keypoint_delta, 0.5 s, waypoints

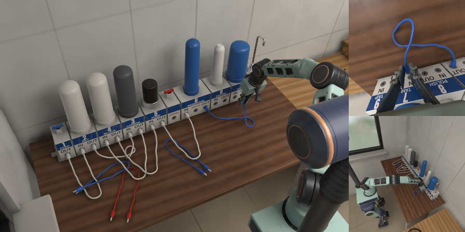R 321 1222 1218, -13 95 27, -91 0 -41, 14. Base. Camera 1298, -1 74 68, 100 1 0

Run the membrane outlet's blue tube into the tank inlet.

R490523521488499496514500508 B500500500
